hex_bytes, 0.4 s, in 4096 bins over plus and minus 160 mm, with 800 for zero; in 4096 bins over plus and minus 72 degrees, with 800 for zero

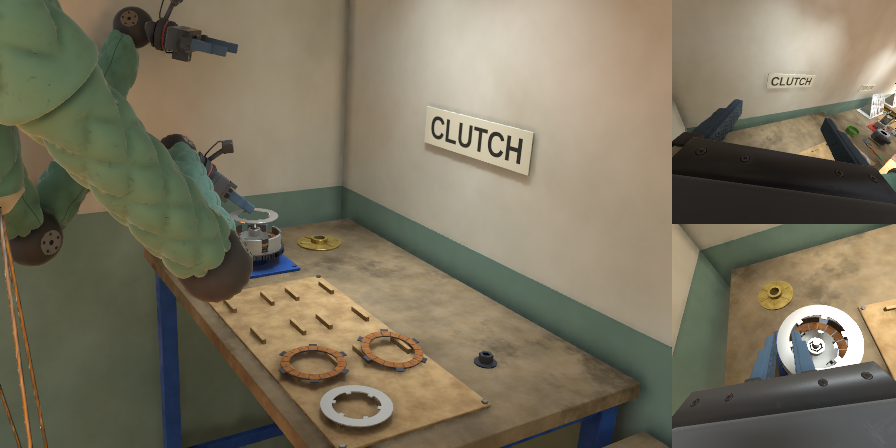R -191 467 1540, 67 64 38, 49 0 -87, 22. L -234 118 1560, 98 18 -6, -6 -2 -100, 110. Camera 1416, 1 31 95, 100 -4 0

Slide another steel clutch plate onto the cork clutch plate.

7B18038417F780C7F6FFF800801802800800800000
